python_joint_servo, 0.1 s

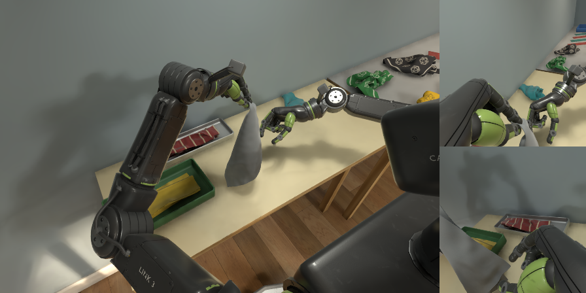R joints 51 61 -59 100 123 -40 11, 478 -146 936, -27 81 -52, 95 32 -1, 17, tips 15 24 124, 16 70 125, 6 43 74, -10 40 66, -21 39 60. L joints 72 21 -44 98 79 -73 33, 479 -54 1109, -18 -51 -84, -75 63 -22, 0, tips 11 -41 125, 19 -50 125, 6 -45 62, -10 -43 56, -22 -42 51. Torso joints 378. Base. Camera 53 259 1515, 59 -32 -74, -50 -87 -2
right.servo_j([0.896, 1.069, -1.032, 1.737, 2.147, -0.699, 0.193])
right.gripper.move(0.017)
right.move_thumb(0.015, 0.024, 0.124)
right.move_index(0.016, 0.070, 0.125)
right.move_middle(0.006, 0.043, 0.074)
right.move_ring(-0.010, 0.040, 0.066)
right.move_little(-0.021, 0.039, 0.060)
left.servo_j([1.259, 0.360, -0.759, 1.718, 1.370, -1.278, 0.576])
left.gripper.move(0.000)
left.move_thumb(0.011, -0.041, 0.125)
left.move_index(0.019, -0.050, 0.125)
left.move_middle(0.006, -0.045, 0.062)
left.move_ring(-0.010, -0.043, 0.056)
left.move_little(-0.022, -0.042, 0.051)
torso.move(0.378)
base.move(0.000, 0.000, 0.000)

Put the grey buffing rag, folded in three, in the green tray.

right.servo_j([0.891, 1.068, -1.017, 1.713, 2.170, -0.730, 0.164])
right.move_thumb(0.015, 0.023, 0.124)
right.move_middle(0.006, 0.044, 0.074)
right.move_little(-0.022, 0.039, 0.060)
left.move_thumb(0.016, -0.056, 0.120)
left.move_index(0.019, -0.036, 0.119)
left.move_middle(0.006, -0.045, 0.063)
left.move_ring(-0.010, -0.043, 0.055)
left.move_little(-0.021, -0.042, 0.052)
